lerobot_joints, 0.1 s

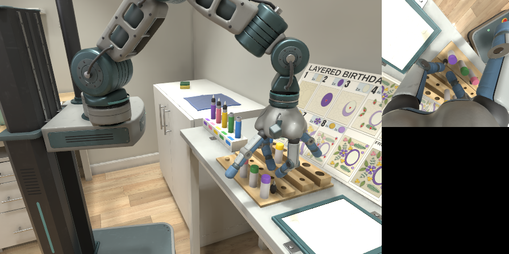R joints 74 -52 36 93 0 50 -125, 507 -317 80, 1 0 -100, -23 97 0, 10, tips 0 -14 156, 123 0 139, 0 15 156, -123 0 139. Torso joints 593. Base. Camera 255 -813 406, 9 92 -38, 99 -11 -3
{"j1.pos": 73.6, "j2.pos": -52.1, "j3.pos": 36.3, "j4.pos": 93.0, "j5.pos": -0.1, "j6.pos": 50.5, "j7.pos": -125.1, "grip.pos": 6, "thumb_x.pos": 0.0, "thumb_y.pos": -14.5, "thumb_z.pos": 156.5, "index_x.pos": 122.7, "index_y.pos": 0.0, "index_z.pos": 138.8, "middle_x.pos": 0.0, "middle_y.pos": 14.5, "middle_z.pos": 155.7, "ring_x.pos": -122.7, "ring_y.pos": 0.0, "ring_z.pos": 138.8, "t1.pos": 592.9, "forward.pos": 0.0, "left.pos": 0.0, "turn_left.pos": 0.0}

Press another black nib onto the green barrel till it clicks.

{"j1.pos": 73.5, "j2.pos": -51.9, "j3.pos": 38.5, "j4.pos": 93.5, "j5.pos": -0.1, "j6.pos": 47.8, "j7.pos": -125.1, "grip.pos": 4, "thumb_x.pos": 0.0, "thumb_y.pos": -11.5, "thumb_z.pos": 157.0, "index_x.pos": 124.3, "index_y.pos": 0.0, "index_z.pos": 137.3, "middle_x.pos": 0.0, "middle_y.pos": 13.1, "middle_z.pos": 157.2, "ring_x.pos": -124.3, "ring_y.pos": 0.0, "ring_z.pos": 137.3, "t1.pos": 592.9, "forward.pos": 0.1, "left.pos": 0.0, "turn_left.pos": 0.0}
